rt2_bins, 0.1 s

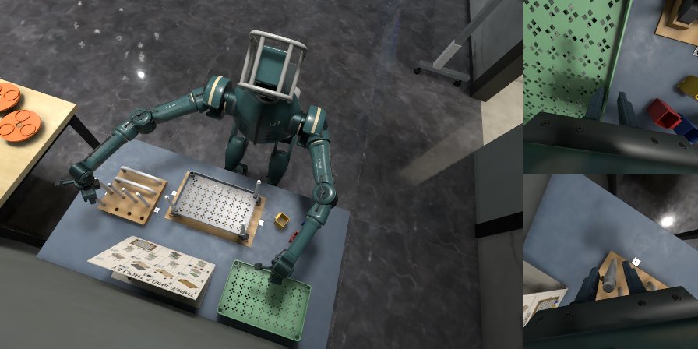R 579 -605 779, 19 -18 -96, -71 -70 -1, 42. L 624 256 754, 0 -1 -100, -100 1 0, 26. Base. Camera 763 111 1949, -42 -3 -91, -30 95 10

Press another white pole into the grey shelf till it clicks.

0 128 128 128 128 128 128 158 128 128 128 128 128 128 196 128 128 128
